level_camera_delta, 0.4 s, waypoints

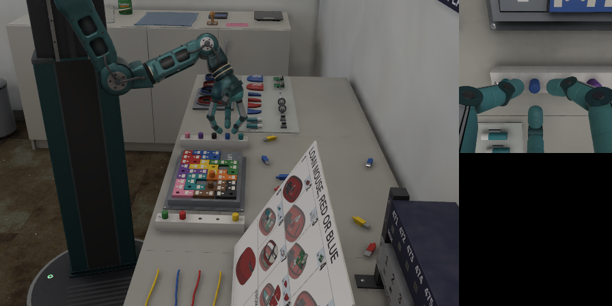R -4 624 1328, 0 100 0, -84 0 54, 31, tips 0 -24 152, 20 12 152, -21 12 153. Base. Camera 687, 0 47 88, 100 0 0

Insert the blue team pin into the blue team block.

R501512499500500500490t500506500i496498500m505497499 B500500500
